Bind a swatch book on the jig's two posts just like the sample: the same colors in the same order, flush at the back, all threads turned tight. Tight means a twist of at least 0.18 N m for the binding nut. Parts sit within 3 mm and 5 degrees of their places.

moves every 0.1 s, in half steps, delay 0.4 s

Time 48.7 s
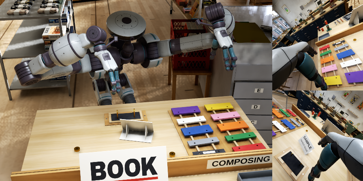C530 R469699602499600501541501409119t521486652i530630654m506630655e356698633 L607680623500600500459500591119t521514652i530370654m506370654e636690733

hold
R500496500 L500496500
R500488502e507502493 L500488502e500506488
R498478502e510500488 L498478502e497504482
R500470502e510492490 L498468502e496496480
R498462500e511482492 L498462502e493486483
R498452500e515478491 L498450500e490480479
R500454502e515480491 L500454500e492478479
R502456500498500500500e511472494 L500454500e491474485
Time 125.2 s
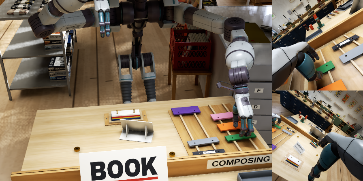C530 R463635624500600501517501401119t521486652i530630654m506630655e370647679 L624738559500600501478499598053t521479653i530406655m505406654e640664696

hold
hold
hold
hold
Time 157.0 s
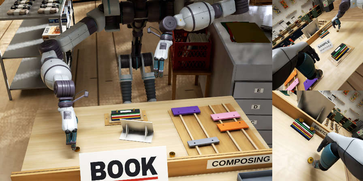C530 R427744544500600500514500401025t521527653i522589654m509554593e378685675 L531698635496600502510499600038t521471653i530413655m506413655e642628704

L539472525501458494500
L530482519501478496500
L518490509
hold
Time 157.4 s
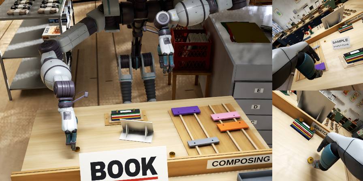C530 R427744543500600500514500401025t521527653i522589654m509554593e378686675 L538694639497600499464500593038t521471653i530413655m506413655e638621703

hold
hold
hold
R503508506t500502500i500498500
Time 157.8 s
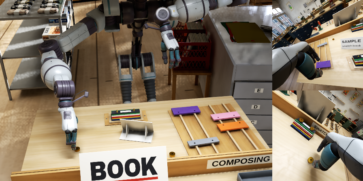C530 R427744544500600500514500401025t521527653i522589654m509554593e378686675 L544690642499600499450500587038t521471653i530413655m506413655e638617705

R506520511498502500500t500504500m500500499
R507532517498504500500t500508499i500495499m500500497
R507536517500504500500t500501500i500499500m499500500
R506532511t500498500m500500501
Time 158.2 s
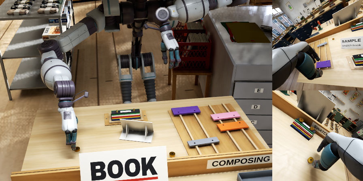C530 R427744543500600500514500401025t521527653i522589654m509554593e378686675 L543690642500600500451500587038t521471653i530413655m506413655e638617705

R503524504
R502514500
R500506500
hold
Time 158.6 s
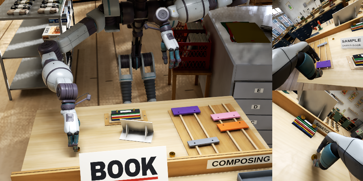C530 R429750547500600500512500401018t522532653i522586654m508554592e377688677 L544690642500600500451500587038t521471653i530413655m506413655e638617705

hold
R500502500
R500504500
R500506500 L500500500
R500506500
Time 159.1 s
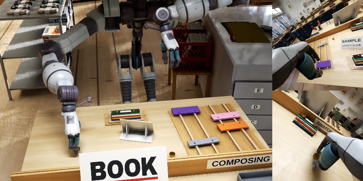C530 R429753547500600500512500401022t521529653i522587654m509554593e377689677 L544690642500600500451500587038t521471653i530413655m506413655e638617705

R500506500
R500504500
R500504500
R500500500
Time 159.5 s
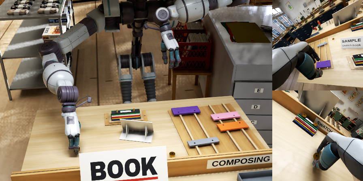C530 R429753547500600500512500401022t521529653i522587654m509554593e377689677 L544690642500600500451500587038t521471653i530413655m506413655e638617705

hold
hold
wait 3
Rt500503500i500498500
Rt500505500i501496500
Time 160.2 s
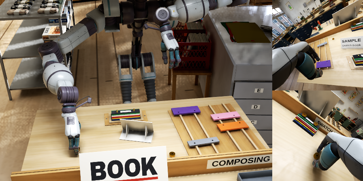C530 R429754547500600500512500401022t521529653i522587654m509554593e377689677 L544690642500600500451500587038t521471653i530413655m506413655e638617705

hold
Rt500504500i501496500
Rt500503500i500497500
Rt500503500i500497500
Rt500503500i500497500
Rt500504500i500497500
Rt499500500i500501500
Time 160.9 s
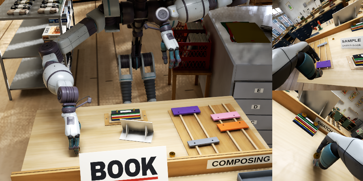C530 R429754547500600500512500401015t522533653i523583654m509554593e377689677 L544690642500600500451500587038t521471653i530413655m506413655e638617705

Rt500504499i500496499m500500499
Rt500509498i501491498m500499496
Rt501512497i502488497
R500494500m500500496
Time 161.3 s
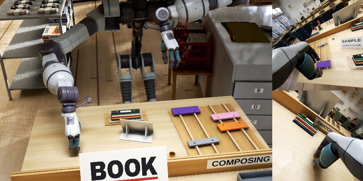C530 R429754547500600500512500401011t522536653i523581655m509554593e377689677 L544690642500600500451500587038t521471653i530413655m506413655e638617705

R500482500t501512497i502488497m500500496
R503460504m500500496
R506432509m500500496
R517414525m500500496
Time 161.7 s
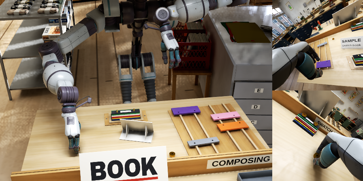C530 R429754547500600500512500401009t522537653i523579654m509554590e377689677 L544690642500600500451500587038t521471653i530413655m506413655e638617705

R529412547
R546432571m500500496
R557458585
R564480594
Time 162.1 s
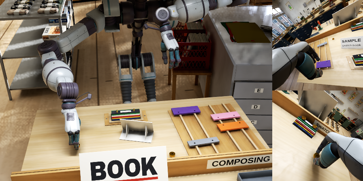C530 R429747548500600500512500401009t522537653i524579654m509554585e376687677 L544690642500600500451500587038t521471653i530413655m506413655e638617705

R565496598i501489497m500501498
R565502600
R565506600
R567506599
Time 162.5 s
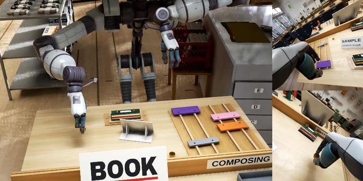C530 R437732560500600499512499401009t522537653i524579654m509554581e369682682 L544690643499600500451500587038t521471653i530413655m506413655e638617705

R567506599
R565506596
R562506590
R550504574
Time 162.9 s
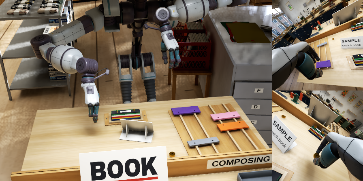C530 R450732580500600499512499401009t522537653i523579654m509555579e364682687 L544690642499600500451500587038t521471653i530413655m506413655e638617705

R536504552
R520504529
R508502513
hold
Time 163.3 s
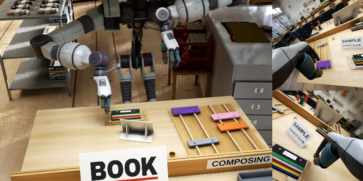C530 R463733599500600499512499401009t522537653i523579654m509555579e363683689 L544690642499600500451500587038t521471653i530413655m506413655e638617705

R500500500
hold
hold
hold
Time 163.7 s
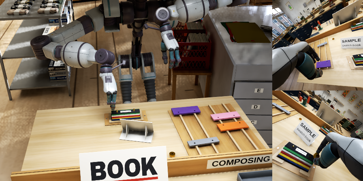C530 R468733607500600499512499401009t522537653i523579654m509555579e363684689 L544690642500600500451500587038t521471653i530413655m506413655e638617705

hold
R502500500
R506502501
R508504501
R511504502
R510504500
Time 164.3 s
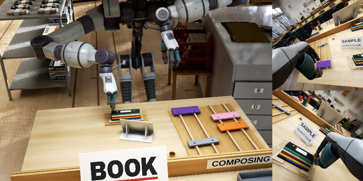C530 R468733607500600500512500401009t522537653i523579654m509555579e363684689 L544690642500600500451500587038t521471653i530413655m506413655e638617705

R510504500
R510504500
R511504502e505496493
R511506502
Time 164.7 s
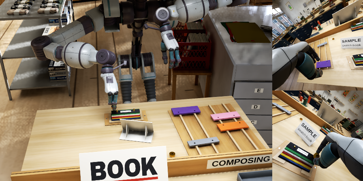C530 R470734607500600500512500401009t522537653i523579654m509555579e364685688 L544690642500600500451500587038t521471653i530413655m506413655e638617705

R510506500
R508508501
R504510501
R502510500
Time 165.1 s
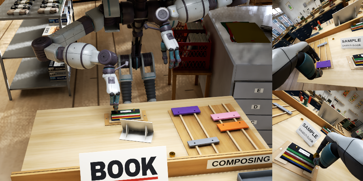C530 R472735607500600500512500401009t522537653i523579654m509555579e365685687 L544690642500600500451500587038t521471653i530413655m506413655e638617705

R500510500
R500510500
R500510500
R500508500
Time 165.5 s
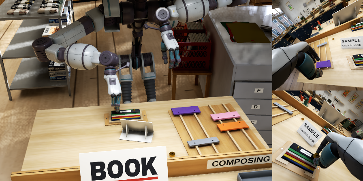C530 R473736607500600500512500401009t522537653i523579654m509555579e366686686 L544690642500600500451500587038t521471653i530413655m506413655e638617705

R500506500
hold
hold
Rt501508498i501492498m500500501
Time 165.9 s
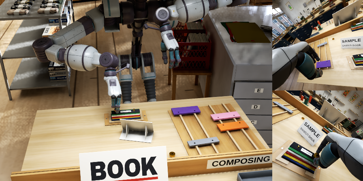C530 R473738607500600500512500401009t522537653i523579654m509555579e366687686 L544690642500600500451500587038t521471653i530413655m506413655e638617705

R500502500t500496500i500503500m500500503
Rt498495500i501505500m500500504
Rt492497500i507503500
Rt486503500i513498500m500500503
R500500500t484508500i516492500
Rt488510500i511491500m500500502
